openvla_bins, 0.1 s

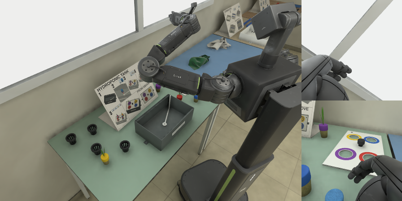R 415 -88 1396, -42 86 27, -68 -50 54, 58, tips 13 4 105, 20 73 106, 5 76 105, -8 33 56, -18 33 50. L 165 -470 1028, 38 -52 76, 92 21 -32, 81, tips 13 10 103, 18 -89 104, 3 -89 105, -11 -90 102, -24 -88 86. Base. Camera 947, 0 -73 -68

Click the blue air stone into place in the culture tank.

125 133 129 128 128 128 155 128 128 128 128 128 128 128 128 128 128 128 128 128 128 128 128 128 128 128 128 128 255 128 128 128 128 128 128 128 128 128 128 128 128 128 128 128 128 128 128
